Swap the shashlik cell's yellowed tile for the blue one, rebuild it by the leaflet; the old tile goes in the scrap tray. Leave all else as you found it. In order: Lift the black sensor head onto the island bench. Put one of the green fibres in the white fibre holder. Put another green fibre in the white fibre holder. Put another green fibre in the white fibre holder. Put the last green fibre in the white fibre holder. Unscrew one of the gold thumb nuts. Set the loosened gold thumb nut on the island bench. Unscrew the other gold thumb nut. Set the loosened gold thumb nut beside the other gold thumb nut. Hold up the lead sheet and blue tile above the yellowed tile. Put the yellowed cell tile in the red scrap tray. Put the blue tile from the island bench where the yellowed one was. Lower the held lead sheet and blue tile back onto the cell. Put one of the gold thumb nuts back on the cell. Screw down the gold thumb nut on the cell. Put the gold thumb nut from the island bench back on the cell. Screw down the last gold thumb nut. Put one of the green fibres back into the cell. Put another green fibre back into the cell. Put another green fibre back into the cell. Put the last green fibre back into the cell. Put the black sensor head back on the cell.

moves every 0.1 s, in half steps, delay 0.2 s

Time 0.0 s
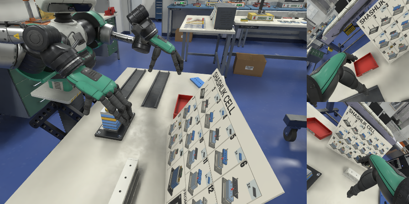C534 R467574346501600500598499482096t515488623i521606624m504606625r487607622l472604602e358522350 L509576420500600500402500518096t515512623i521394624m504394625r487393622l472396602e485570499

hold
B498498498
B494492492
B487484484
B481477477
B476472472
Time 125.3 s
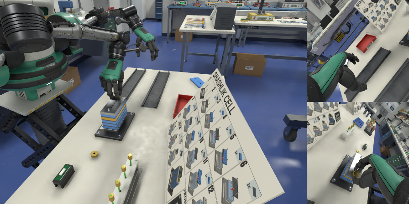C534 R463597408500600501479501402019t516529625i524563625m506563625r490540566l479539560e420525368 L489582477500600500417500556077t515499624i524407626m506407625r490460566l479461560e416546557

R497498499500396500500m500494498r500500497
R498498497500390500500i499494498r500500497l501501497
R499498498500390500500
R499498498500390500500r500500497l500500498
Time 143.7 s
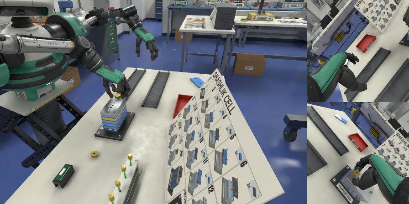C534 R463596408500600502600500490028t515525624i523568625m506569625r490540565l479540559e400524336 L489582477500600500417500556077t515499624i524407626m506407625r490460566l479461560e416546557

R501500502498612501500e561486596
R500500500498612501500
R498500501498612501500e546500589
R498500501499612503500
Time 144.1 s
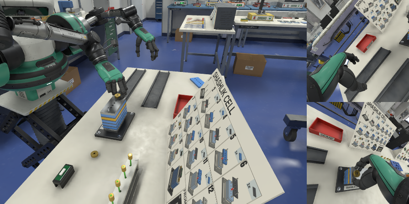C534 R463596408501600502563501422028t515525624i523568625m506569625r490540566l479539560e412520354 L489582477500600500417500556077t515499624i524407626m506407625r490460566l479461560e416546557

R498500501499612503500e535518568
R499500503499612503500e537542548
R499500503499592503500e532558522
R498502501499548503500
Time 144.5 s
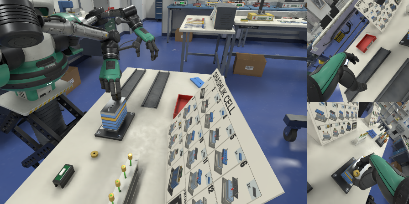C534 R463596408501600501487501401028t515525624i523568625m506569625r490540566l479539560e419524367 L489582477500600500417500556077t515499624i524407626m506407625r490460566l479461560e416546557

hold
R498498501500502500500
R498498501
hold
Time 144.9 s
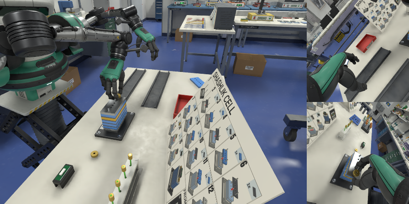C534 R463596408500600501466501406028t515525624i523568625m506569625r490540566l479539560e422530368 L489582477500600500417500556077t515499624i524407626m506407625r490460566l479461560e416546557

R501500497500498500500t500504500i500495500m500496500
R500500496
R500498496500496500500i500494500m500495500e494488499
R499498498500494500500t500503500i500494500m500495500
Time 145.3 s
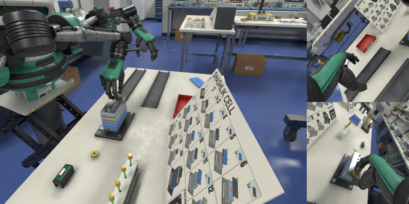C534 R463596408500600501466501406023t515528624i524565626m506566625r490540566l479539560e422530368 L489582477500600500417500556077t515499624i524407626m506407625r490460566l479461560e416546557

R500498500500494500500t500499500i500494500
R500500500500494500500i500499499m500495500e496490500
R500500500500488500500t500504499i499497498m500499499e495486503
R499500503500478500500t501509498i499495498m500498498r500501498l500500498
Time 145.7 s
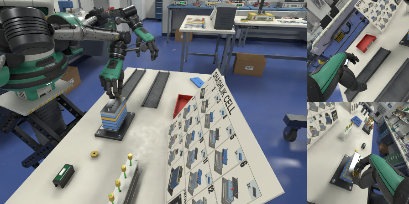C534 R463596408500600501470501405020t515527624i524562626m506562626r490540566l479539560e421527368 L489582477500600500417500556077t515499624i524407626m506407625r490460566l479461560e416546557

R498500501500456500500t501511497m500498498r500500497l501500497e485468498
R500498500500424500500t500508498m500498499e472454482
R499498498500400500500t500506499r500500497l501501497
R499498498500392500500t500507498i499494498m500497499r500500497
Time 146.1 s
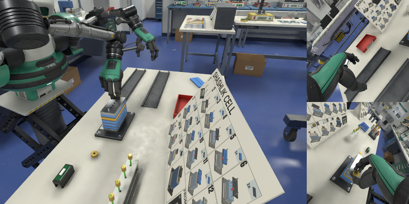C534 R463596408500600501502501400018t515529624i524562626m506562625r490540564l479539557e418521367 L489582477500600500417500556077t515499624i524407626m506407625r490460566l479461560e416546557

R499498498500390500500t500508498i499493498r500500497l500500498
R499498498500390500500t500510498m500496499r500500497l500500498
R497498499500390500500l500500498
R497498499501390502500t500511497r500501497l500501498e442514409
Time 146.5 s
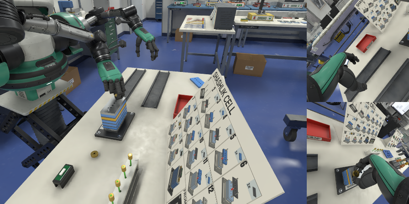C534 R463596408500600500572500431017t515529624i524562625m506562625r490540560l479540554e410519352 L489582477500600500417500556077t515499624i524407626m506407625r490460566l479461560e416546557

R499500498501392502500i499493498l500501498
R499500498503392501500e438532418
R499500498502394499500r499501499l500501499
R499500498502404499500
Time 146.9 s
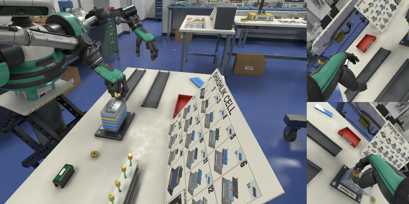C534 R463596407500600500600500503017t515530624i524562626m506562625r491541557l479541552e398523334 L489582477500600500417500556077t515499624i524407626m506407625r490460566l479461560e416546557

R499500498503412501500
R499500498503418501500t501509498r500501499l500501499
R499500498503418501500
R501500497501418502500
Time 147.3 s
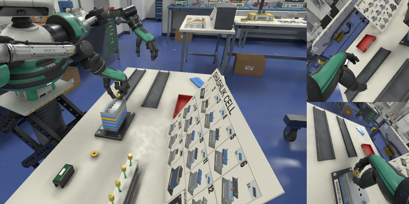C534 R463595407502600500573499568017t515530624i524562626m506562625r490542556l478542551e393531326 L489582477500600500417500556077t515499624i524407626m506407625r490460566l479461560e416546557

R501500497501410502500
R499500498500404504500
R500500500500396504500
R500500500501392502500e566536551
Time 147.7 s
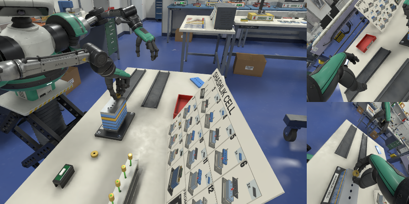C534 R463595407502600500525500597017t515530624i524563626m506562625r490542556l478542551e398544326 L489582477500600500417500555077t515499624i524407626m506407625r490460566l479461560e416546557

R500500500501390502500
R500500500501390502500e570512576
R500500500500390500500
R500500500500394500500
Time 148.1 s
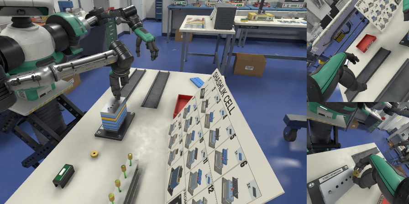C534 R463596407501600501450499587017t515530624i524562626m506562625r490542556l478542551e412550338 L489582477500600500417500556077t515499624i524407626m506407625r490460566l479461560e416546557

R499500498498428501500
Re513490525
Rt500508498m500497499r500501500
R499498498t500507498i499493498m500498499
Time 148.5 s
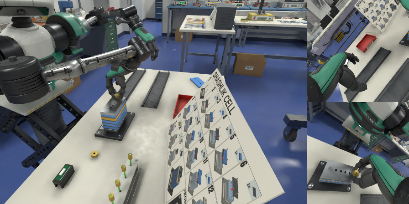C534 R463596407500600501414499551017t515530624i524562626m506562625r490542556l478542551e420550350 L489582477500600500417500556077t515499624i524407626m506407625r490460566l479461560e416546557

Rt500506499i499495499
R502500499500504500500t501503500i500498500m500499500
R500500500500508500500t501500500i500501500m500501500r500499500
R499500498500516500500t500499500i500501500
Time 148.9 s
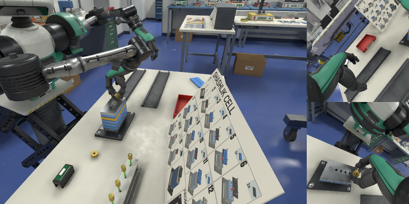C534 R463596407500600501414500551018t515529624i524563626m506563625r490543556l478542551e420550350 L489582477500600500417500556077t515499624i524407626m506407625r490460566l479461560e416546557

R499500498500528500500t500498500i500502500m500502500
R499500498500558500500t500498500i500503500m500502500
R499500498499590498500t500496500i500505500m500505500r500500501l500500501e452498429
R499498498499608498500t500497500r500499504l500498503
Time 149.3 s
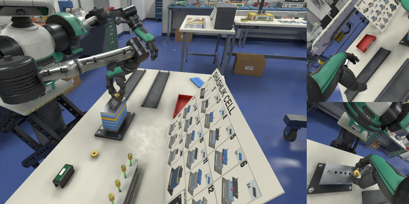C534 R463596407500600500428500570022t515527625i525565626m506565625r490542556l478542551e417550345 L489582477500600500417500556077t515499624i524407626m506407625r490460566l479461560e416546557

R499498498502612499500l501497504e430482424
R497498499502612499500r500499507l500499503
R498498501502610499500i499500499r500499505l501498503
R497498502503604498500r500499505l501498503e440450464
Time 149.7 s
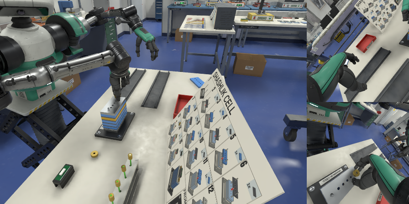C534 R463596406500600499498501600029t515525625i524569626m506569625r490541561l478540554e403547330 L489582477500600500417500556077t515499624i524407626m506407625r490460566l479461560e416546557

R498498504503596498500r500500502l501499503e452428483
R498498501501590497500r500500502 Le502502499
R499496503499584498500l500500501e481424514
R498502504500582500500l500500501
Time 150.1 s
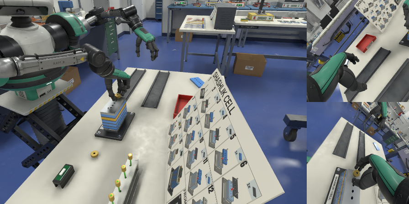C534 R463595407500600500563499578029t515524625i523569625m506569625r490540565l479538558e393534325 L489581477500600500417500556077t515499624i524407626m506407625r490460566l479461560e416545557

R499496503499586498500l500500501e513474520
R499500503500594500500
R501500502499604498500l500501501
R500500504499608498500e557464570
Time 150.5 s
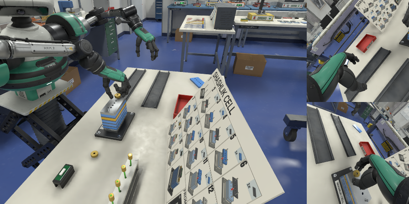C534 R463595408500600501596500527029t515524625i523569625m506569625r490540566l479538559e395527329 L489582477500600500417500556077t515499624i524407626m506407625r490460566l479461560e416546557

R500500504499610498500
R502500503497612499500e567480593
R501500502498612501500
R498500501498612501500e554496591
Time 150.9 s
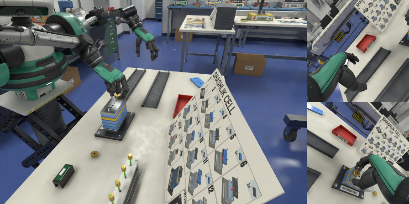C534 R463596408501600502587500451029t515524625i523569625m506569625r490540566l479539560e407521345 L489582477500600500417500556077t515499624i524407626m506407625r490460566l479461560e416546557

R498500501498612501500e545496592
R500500500497612502500
R500500500499612503500e533516569
R498500501501612502500e533536550
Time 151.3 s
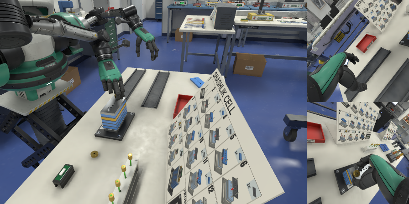C534 R463596408501600501525501403029t515524625i523569625m506569625r490540566l479539560e416522362 L489582477500600500417500556077t515499624i524407626m506407625r490460566l479461560e416546557

R499498503499588503500e529550524
R500500500499544503500
hold
hold
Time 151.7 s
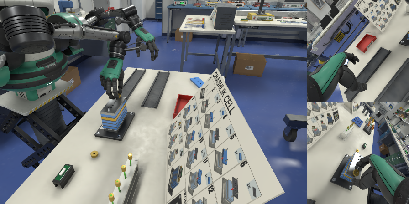C534 R463596408500600501466501406029t515524625i523569625m506569625r490540566l479539560e422529368 L489582477500600500417500556077t515499624i524407626m506407625r490460566l479461560e416546557

R498500501500500500500
hold
R500500500
R499500498t500506500i500496500m500495500
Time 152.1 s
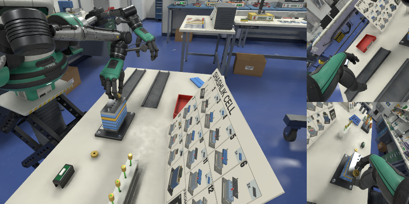C534 R463596408500600501466501406029t515524625i523569625m506569625r490540566l479539560e422529368 L489582477500600500417500556077t515499624i524407626m506407625r490460566l479461560e416546557

R498498497500498500500
R500498496500496500500t500506500i500496500m500495500
R501498497500494500500t500505500i500496500m500495500e497490502
R500498500500494500500t500500499i500496500m500495500e497490502
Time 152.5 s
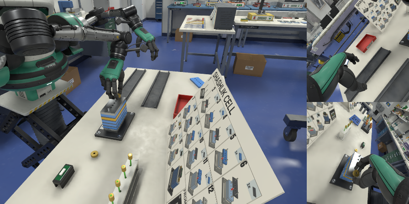C534 R463596408500600501467501406020t515529625i524565625m506564625r490540566l479539560e421529368 L489582477500600500417500556077t515499624i524407626m506407625r490460566l479461560e416546557

R500498500500494500500t501502499i500501500m500499499e497494499
R500500500500488500500t501506498i500499499m500498498r500500499e493488497
R500500500500476500500t501511498i499496499m500496498r500500497l500500498e488472503
R500498500500452500500t501513497i499494499m500494498l501500497e478456499
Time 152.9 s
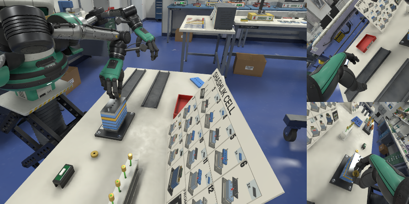C534 R463596408500600501473501404019t515530624i524565625m506563625r490540566l479539560e421527368 L489582477500600500417500556077t515499624i524407626m506407625r490460566l479461560e416546557

R499498498500422500500r500500497e470452481
R499500498500400500500r500500497l501501497
R499500498500390500500e467486431
R499498498500390500500r500500497l500500498
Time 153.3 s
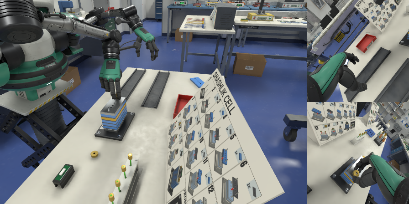C534 R463596408500600501523501403017t515531624i524564626m506562625r490540562l479540556e415518364 L489582477500600500417500556077t515499624i524407626m506407625r490460566l479461560e416546557

R499500498500390500500t500511497r500500497l500500498
R499500498500392500500e447502413
R499500498500392500500r500501497l500501498
R499500498501390502500e438524411
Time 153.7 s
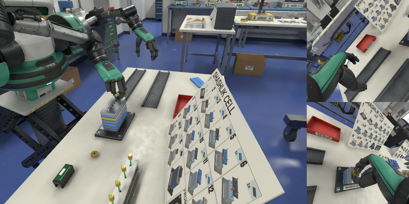C534 R463595408500600500586500448017t516531624i524564626m506562625r491540559l479540554e407518347 L489582477500600500417500556077t515499624i524407626m506407625r490460566l479461560e416546557

R499500498503390501500
R499500498503396501500t499511497r499501499l500501499e446536432
R499500498502406499500
R500500500502414499500
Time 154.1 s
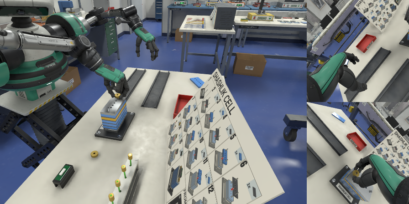C534 R463595407500600500597500523016t516532624i524564626m506563625r490541557l479541552e395524331 L489582477500600500417500556077t515499624i524407626m506407625r490460566l479461560e416546557

R502500499501416502500t499510497i499494498r500502499l500500499
R502500499501418502500
R502500499501416502500
R502500499501410502500
